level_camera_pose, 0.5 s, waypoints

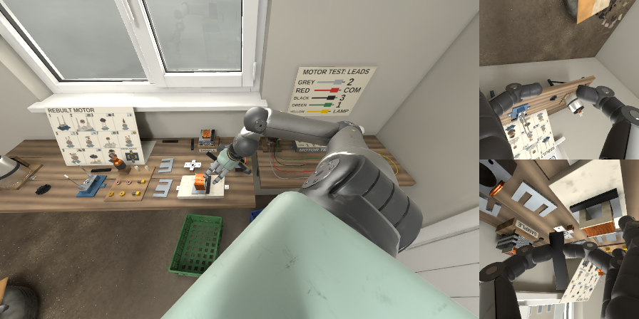R -80 526 435, -42 83 36, -48 13 -87, 10, tips 0 -16 128, 23 78 145, 0 12 130, -23 79 145. L -643 478 -67, -60 77 21, -79 -54 -30, 38, tips 0 29 129, 23 -103 129, 0 -27 131, -23 -101 131. Base. Head -45 49. Camera 676, 0 75 66, 100 0 0
R480632359458583536452513413010t500500500i500500500m500500500r500500500 L339620233440577521421446470038t500500500i500500500m500500500r500500500 B500500500 E500500

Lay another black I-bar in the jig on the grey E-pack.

R465633350469592525417487446000t500513492m500477483 L339620233440577521421446470039i500501500r500497497
